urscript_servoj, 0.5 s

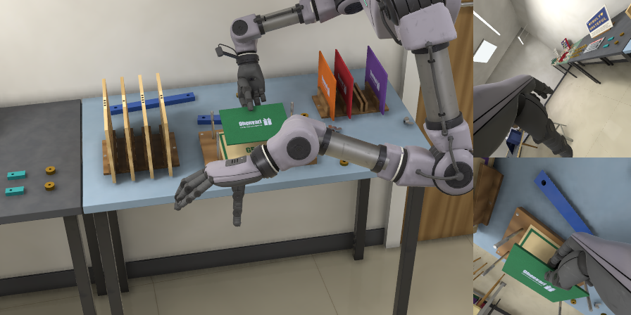R joints -12 34 87 76 -83 75, 293 -318 97, -8 98 -21, 2 -21 -98, 0, tips 15 39 124, 21 53 126, 5 54 125, -12 43 56, -28 40 50. L joints -20 18 130 0 -50 0, 432 342 297, 41 23 -89, -91 21 -36, 96, tips 15 12 123, 26 -105 124, 5 -106 125, -16 -106 122, -40 -102 103. Torso joints 645. Base. Camera 445 1501 1264, -5 -81 -59, -100 8 -3
servoj([-0.2125, 0.5943, 1.5204, 1.3211, -1.4432, 1.3169]) # right
rq_move(255) # right
set_thumb([0.015, 0.039, 0.124]) # right
set_index([0.021, 0.053, 0.126]) # right
set_middle([0.005, 0.054, 0.125]) # right
set_ring([-0.012, 0.043, 0.056]) # right
set_little([-0.028, 0.040, 0.050]) # right
servoj([-0.3514, 0.3128, 2.2697, -0.0011, -0.8685, -0.0022]) # left
rq_move(0) # left
set_thumb([0.015, 0.012, 0.123]) # left
set_index([0.026, -0.105, 0.124]) # left
set_middle([0.005, -0.106, 0.125]) # left
set_ring([-0.016, -0.106, 0.122]) # left
set_little([-0.040, -0.102, 0.103]) # left
set_torso([0.645])
set_base([0.000, 0.000, 0.0000])

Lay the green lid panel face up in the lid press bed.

servoj([-0.2160, 0.4912, 1.5207, 1.0658, -1.3930, 1.3449]) # right
set_thumb([0.015, 0.038, 0.124]) # right
set_index([0.021, 0.054, 0.126]) # right
set_middle([0.005, 0.055, 0.125]) # right
set_ring([-0.012, 0.042, 0.056]) # right
servoj([-0.3519, 0.3148, 2.2695, -0.0001, -0.8677, -0.0006]) # left
set_base([0.000, 0.000, -0.0002])
